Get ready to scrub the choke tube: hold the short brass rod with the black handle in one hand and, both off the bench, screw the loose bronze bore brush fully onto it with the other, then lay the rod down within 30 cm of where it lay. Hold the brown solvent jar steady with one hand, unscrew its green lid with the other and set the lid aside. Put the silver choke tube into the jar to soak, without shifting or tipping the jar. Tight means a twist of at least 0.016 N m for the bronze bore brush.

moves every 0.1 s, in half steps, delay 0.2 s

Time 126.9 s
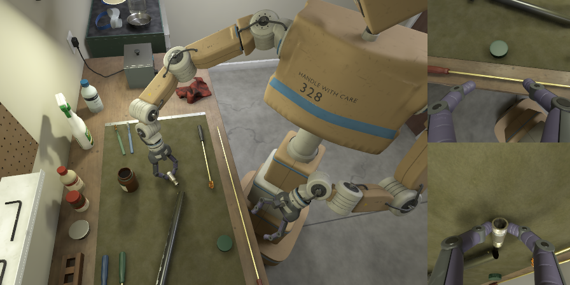C554 R464724375525593472576499565017t500484645i500518646e479631430 L549703319443579478465500594072t500545646i500456646e647668331

R502436500
R498430498497496508500
R492432497493488522500
R486440495492482537500
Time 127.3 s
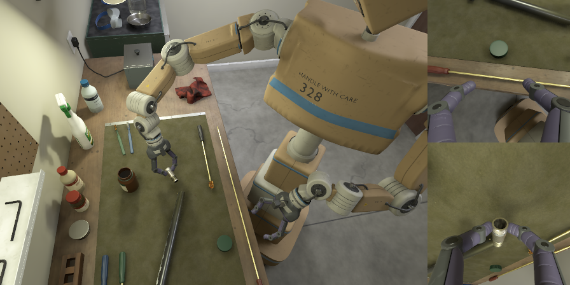C554 R464713374522593471575502566017t500484645i500518646e476625436 L549703319443579478465500594072t500545646i500456646e647668331

R480450493493478547500
R475452492496474554500
R475456490500472556500
R473458490502472558500
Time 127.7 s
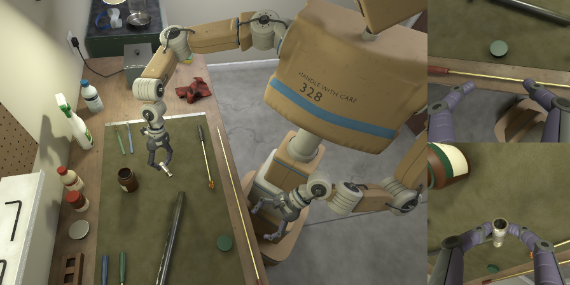C554 R458702373495595468558528576017t500484645i500518646e474619445 L549703320443579478465500594072t500545646i500456646e647668331

R471458490506474558500
R471458490510476557500
R471464488512476557500
R467468488516478557500
